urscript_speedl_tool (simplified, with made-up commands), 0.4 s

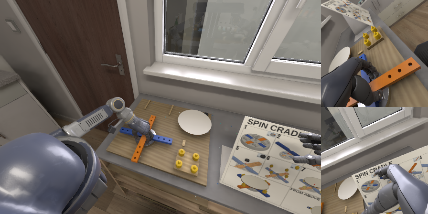R 376 306 173, -57 60 56, 77 14 63, 96, tips 15 -12 123, 21 106 124, 4 106 125, -13 107 122, -28 104 102. L -94 583 378, 0 100 0, -97 0 23, 36, tips 15 -20 124, 24 -71 126, 6 -71 125, -10 -43 56, -22 -41 51. Base. Head 29 43. Camera 644, 0 68 73, 100 0 0

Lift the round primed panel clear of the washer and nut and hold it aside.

right: speedl(in_tool([0.000, 0.000, 0.000, 0.00, 0.00, 0.00]), a=5)
right: rq_move(0)
right: set_thumb([0.000, 0.000, 0.000])
right: set_index([0.000, 0.000, 0.000])
right: set_middle([0.000, 0.000, 0.000])
right: set_ring([0.000, 0.000, 0.000])
right: set_little([0.000, 0.000, 0.000])
left: speedl(in_tool([0.000, -0.001, -0.006, 0.00, 0.00, 0.00]), a=5)
left: rq_move(138)
left: set_thumb([0.000, -0.006, 0.000])
left: set_index([-0.003, 0.003, -0.002])
left: set_middle([0.000, 0.000, 0.000])
left: set_ring([0.000, -0.001, 0.011])
left: set_little([0.000, 0.001, 0.007])
set_base([0.000, 0.000, 0.000])
set_head([0.00, 0.00])
